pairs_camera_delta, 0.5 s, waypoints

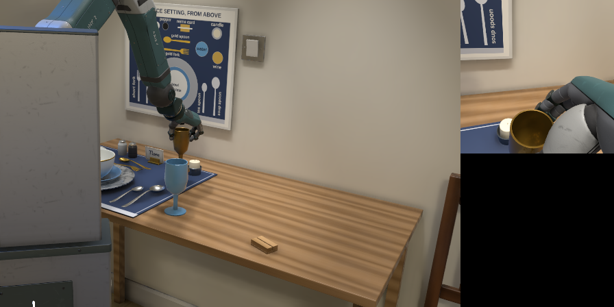R -152 -55 1576, -29 62 73, 91 -7 42, 45, tips 15 15 124, 21 74 125, 4 75 125. Base. Camera 583, 6 -95 -29

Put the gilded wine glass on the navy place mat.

position x=-11 y=+29 z=+14 rotation rx=+0.3 ry=-0.5 rz=+0.2 grip=-15 thumb thumb_x=+1 thumb_y=+16 thumb_z=-2 index index_x=-1 index_y=-10 index_z=-2 middle middle_x=+0 middle_y=-7 middle_z=-2 | base forward=+0 left=+0 turn_left=+0.0
